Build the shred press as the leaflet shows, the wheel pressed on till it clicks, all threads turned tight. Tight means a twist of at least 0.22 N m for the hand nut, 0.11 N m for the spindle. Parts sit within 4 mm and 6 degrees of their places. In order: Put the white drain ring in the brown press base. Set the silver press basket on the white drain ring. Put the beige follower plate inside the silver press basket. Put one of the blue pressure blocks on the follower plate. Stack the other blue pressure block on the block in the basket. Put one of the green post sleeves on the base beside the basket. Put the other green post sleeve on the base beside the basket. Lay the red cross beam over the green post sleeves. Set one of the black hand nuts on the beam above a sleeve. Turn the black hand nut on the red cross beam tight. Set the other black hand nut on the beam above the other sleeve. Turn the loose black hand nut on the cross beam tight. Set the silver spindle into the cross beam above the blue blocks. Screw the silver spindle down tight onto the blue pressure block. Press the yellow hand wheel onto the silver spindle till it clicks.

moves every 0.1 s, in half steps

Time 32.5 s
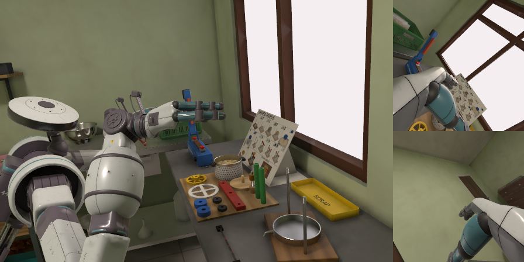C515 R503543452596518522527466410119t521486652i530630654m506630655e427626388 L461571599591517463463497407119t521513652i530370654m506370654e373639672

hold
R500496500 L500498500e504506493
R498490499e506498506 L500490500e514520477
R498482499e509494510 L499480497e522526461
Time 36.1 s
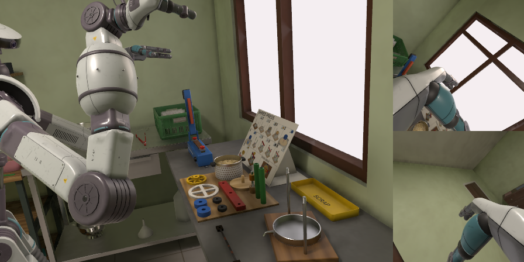C515 R502472452596518522527466410119t521486652i530630654m506630655e437575412 L460501599591517463463498407119t521513652i530370654m506370654e375602614

Re513512525 L506504502497500501500e507506479
Le506500494
hold
hold
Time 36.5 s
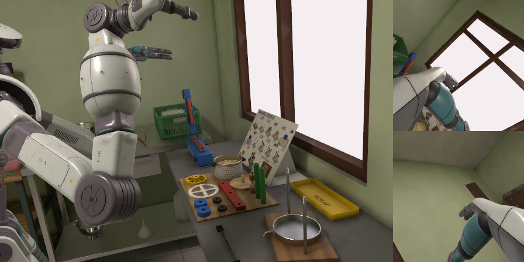C515 R503473452596518522527466410119t521486652i530630654m506630655e439577415 L461502599591517463463497407119t521513652i530370654m506370654e375603611

L484486509502496501500e497484533
L471472522502494501500e491464571
L458458536500492500500e478440609
L449452544500492500500e468424626
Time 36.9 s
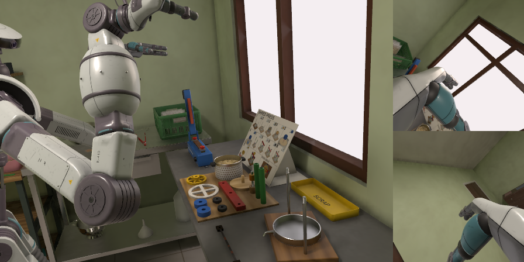C515 R503473452596518522527466410119t521486652i530630654m506630655e439577415 L455495605593517468468497405119t521514652i530370654m506370654e373596624

L452454541500492500500e466426611
L463466530500494500500e472442581
L476476515e485464545
L484484509502498501500
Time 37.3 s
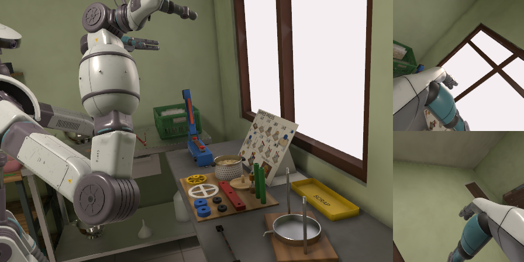C515 R503473452596518522527466410119t521486652i530630654m506630655e439577415 L447489611594517471472497404119t521514652i530370654m506370654e367584642

L480476514502496501500
L469468523500494500500
R497498501 L453456533500492500500
L443450538500490500500
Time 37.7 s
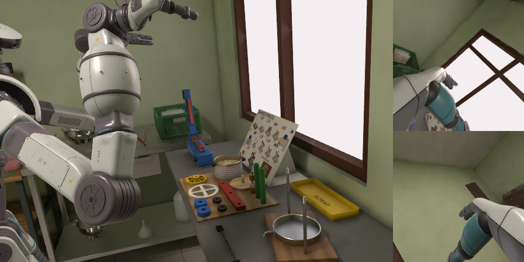C515 R503473452596518522527466410119t521486652i530630654m506630655e439577415 L440481617596517476476497403119t521514652i530370654m506370654e367578646

L452458530500492500500e497456527
L468472519500494500500
L486484510
hold
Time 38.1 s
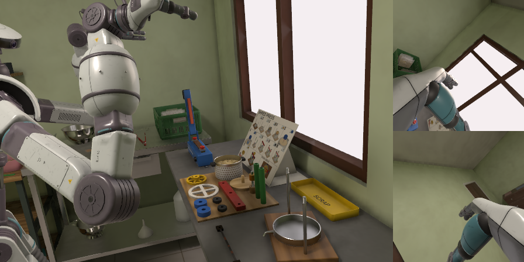C515 R503473452596518522527466410119t521486652i530630654m506630655e439577415 L433476621597517480480497402119t521514652i530370654m506370654e367572650

hold
hold
hold
hold
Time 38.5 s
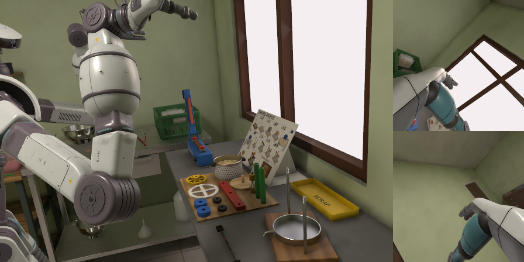C515 R503473452596518522527466410119t521486652i530630654m506630655e439577415 L434476621597517480480497402119t521514652i530370654m506370654e367572650

hold
L498498499
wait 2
L500500500
hold
B504499498
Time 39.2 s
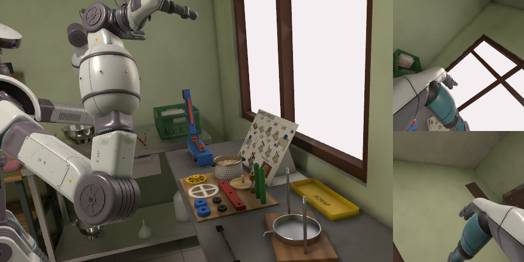C515 R503473452596518522527466410119t521486652i530630654m506630655e439577415 L433476621597517480480497402119t521514652i530370654m506370654e367572650

B514496491
B529492482
B543488474
B552485469
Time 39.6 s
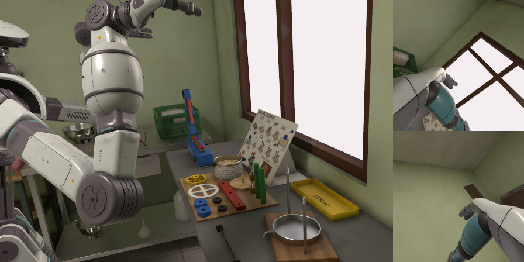C515 R505471447597517518523466409119t521486652i530630654m506630655e445576412 L442475618596516476477497403119t521514652i530370654m506370654e384571650

B555484466
B552484468
B544487472
B532491480
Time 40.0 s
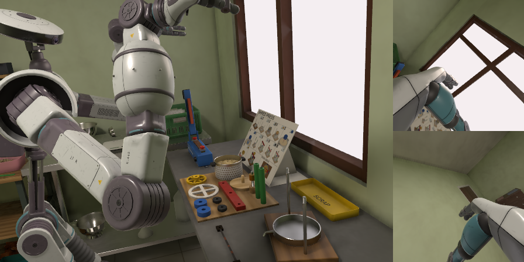C515 R527473434598518508514466407119t521486652i530630654m506630655e457577406 L482477611593517466466497406119t521514652i530370654m506370654e419571649

B517495489
hold
hold
hold
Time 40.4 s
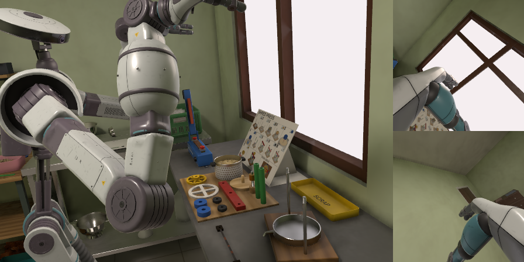C515 R528473431598518506512466407119t521486652i530630654m506630655e459577405 L487476609592517465465497407119t521514652i530370654m506370654e426572648

hold
hold
hold
hold
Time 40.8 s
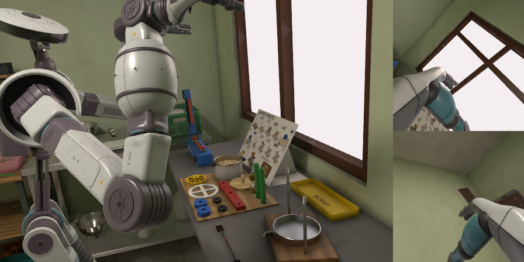C515 R528473431598518506512466407119t521486652i530630654m506630655e458577405 L487476609592517465465497407119t521514652i530370654m506370654e425572648

hold
hold
hold
Rm500499500
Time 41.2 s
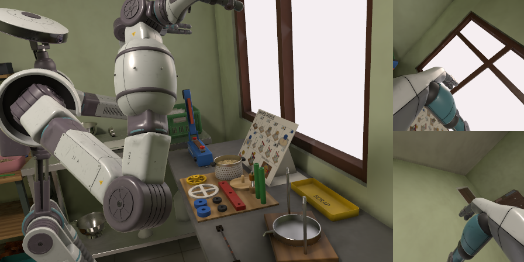C515 R527472431598517506512466407119t521486652i530630654m506630655e459576405 L486476609592516465465497407119t521514652i530370654m506370654e425571648

Ri497500500m500482500
Ri494500500m500450485
Ri493500499m502433457
Ri495500499m503447443
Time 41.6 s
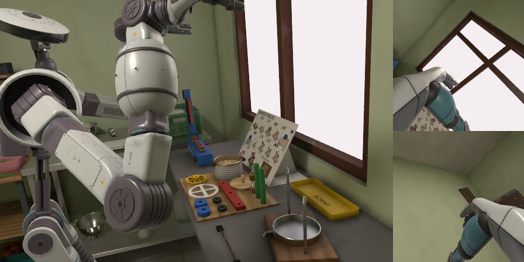C515 R528473431598518506512466407097t521486652i524629653m506579638e459577405 L487476609592517465465497407119t521514652i530370654m506370654e425571648

Rm503476456
hold
Rm500499494
hold
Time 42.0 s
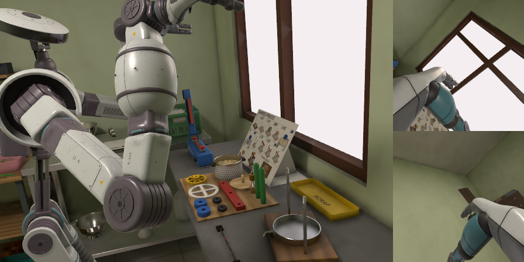C515 R528473431598518506512466407085t521486652i522629653m509555594e459577405 L486476609592517465465497407119t521514652i530370654m506370654e425571648

hold
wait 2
R501500503
R506502508497498501500
R510504520495496503500
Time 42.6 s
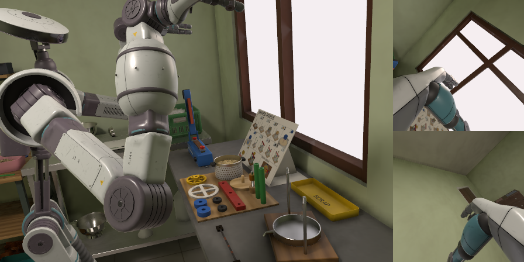C515 R528473432598518507512466407085t521486652i522629653m508555594e459576405 L486476609592517465465497407119t521514652i530370654m506370654e425571648

R514504532491494501500
R519506544489492502500
R525512557484490503500
R529514571482488502500
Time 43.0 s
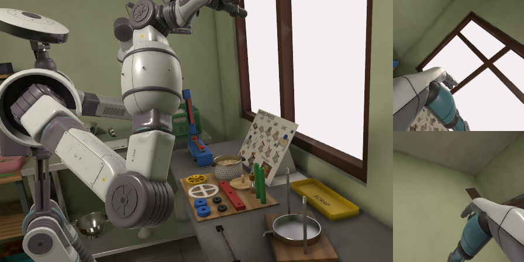C515 R533475443597521511519457412085t521486652i522629653m508555594e460576405 L486476609592517465465497407119t521514652i530370654m506370654e425571648

R531518582480486504500
R534524594477482505500
R534532606473480506500
R532536617471478505500e512498515
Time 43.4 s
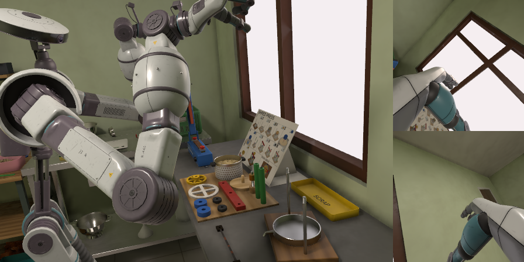C515 R539480462595527517530444422085t521486652i522629653m508555594e462575408 L486476609592517465465497406119t521514652i530370654m506370654e425571648

R530544624469476504500e513496513
R525554631468474506500e513496513
R521564638466472506500e513498513
R513568642465472505500e511494512
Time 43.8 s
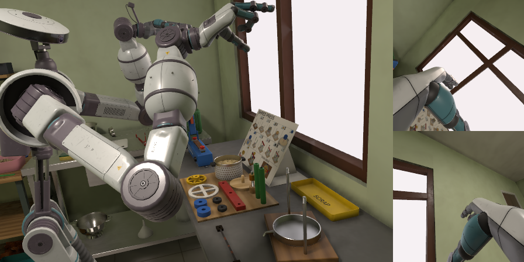C515 R544492490590535526544430444085t521486652i522629653m508555594e466574412 L486476609592516465465497407119t521514652i530370654m506370654e426571648

R506582644465470505500e509494511
R498588643465468505500e509494510
R490600642465466505500e509496510
R483606638465466505500e510494508
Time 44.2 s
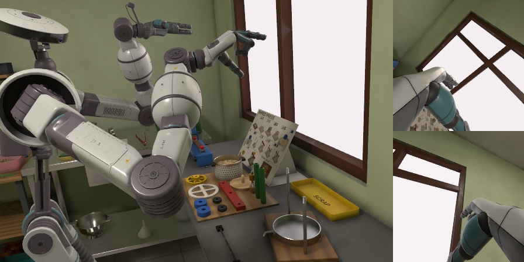C515 R543514525581548534556420479085t521486652i522629653m508555594e469573415 L486476609592517465465497407119t521514652i530370654m506370654e425572648

R475612631465466505500e510492508
R465618621466466506500e510492508
R457620614466466506500e508492507
R450622603468466506500e508490507
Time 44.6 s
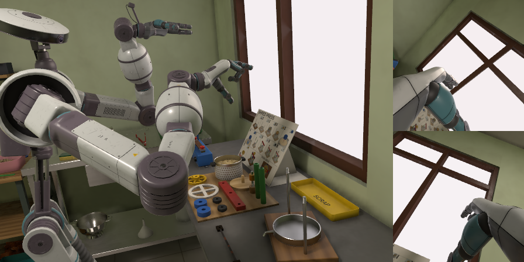C515 R535540550571559538559420514085t521486652i522629653m508555594e471572418 L486476609592517465465497407119t521514652i530370654m506370654e425572648

R446620591471466505500e507488504
R441626579471466505500e506492502
R441616569473468506500e507492504
R440612558475470506500e507490504
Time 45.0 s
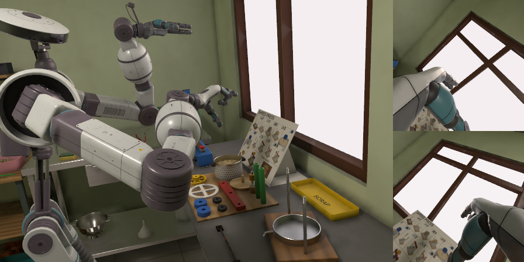C515 R523563565562568539555427540085t521486652i522629653m508555594e473571420 L486476609592517465465497407119t521514652i530370654m506370654e425571648

R440608547477472507500e507490504
R441600537479474506500e506490502
R444590529481476506500e506492502
R449580521484480505500e504492501
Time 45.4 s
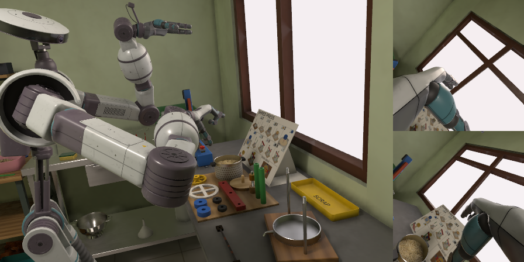C515 R509587574552577537547438562085t521486652i522629653m508555594e475570421 L486476609592517465465497407119t521514652i530370654m506370654e426571648

R452572516485482506500e504492501
R460558512488484504500e504492501
R468548508490488503500e504494501
R475536504492490504500e503496499
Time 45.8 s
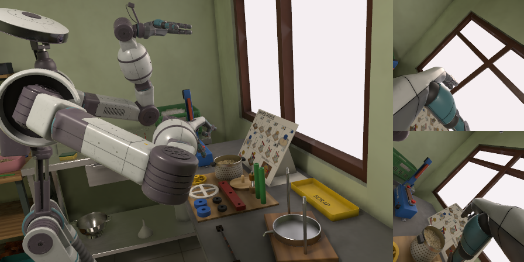C515 R501599576547581536542444572085t521486652i522629653m508555594e475569422 L486476609592517465465497407119t521514652i530370654m506370654e425571648

R482524502e501496498
R491514501497496501500
hold
R498502499
